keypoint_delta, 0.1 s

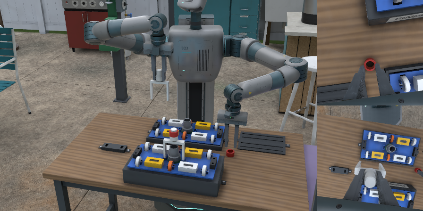R -20 649 1643, -1 100 0, 96 1 -29, 33. L 301 935 1495, 0 100 0, -96 0 28, 28. Base. Camera 994, -2 44 90, 100 4 0

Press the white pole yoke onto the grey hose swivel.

R568512521533500491471499509 L499501501502500498502500498 B500500500
